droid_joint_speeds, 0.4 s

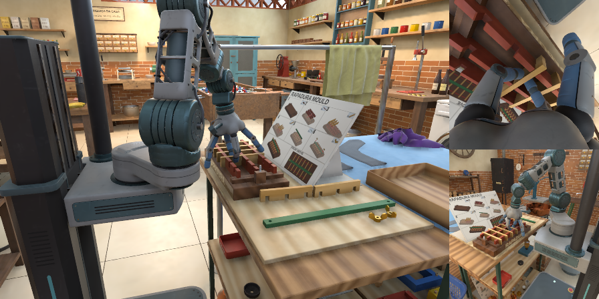R joints 57 -118 12 124 11 37 -39, 363 131 864, 18 1 -98, -5 100 0, 6, tips 0 -13 156, 98 0 155, 0 12 157, -101 0 155. Torso joints 542. Base. Camera 123 -736 1187, 22 92 -31, 97 -23 -1

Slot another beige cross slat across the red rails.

[0.00, 0.00, 0.00, 0.00, 0.00, 0.00, 0.00, 0.89, 0.000, -0.032, 0.011, 0.013, 0.000, -0.008, 0.000, 0.047, 0.017, -0.014, 0.000, -0.009, 0.000, 0.000, 0.000, 0.000]
